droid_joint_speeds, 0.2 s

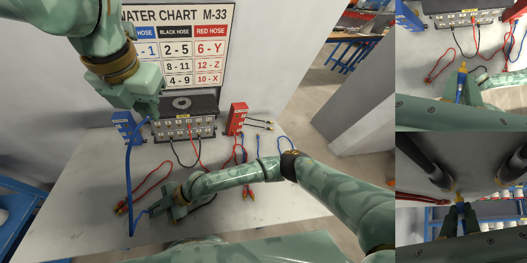R joints 55 19 -101 104 69 -24 156, 253 138 39, -16 84 -51, -95 -27 -15, 14. L joints 139 30 -106 120 138 -86 90, 382 73 377, 24 -10 -97, -33 -94 1, 15. Torso joints 365. Base. Camera 135 -9 580, 66 -8 -75, -12 -99 0

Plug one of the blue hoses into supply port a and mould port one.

[0.56, 0.15, -0.18, 0.23, 0.56, -0.14, -0.17, 1.00, -0.06, 0.08, -0.04, 0.04, -0.09, 0.02, -0.02, 1.00, 0.002, 0.000, 0.000, 0.00]
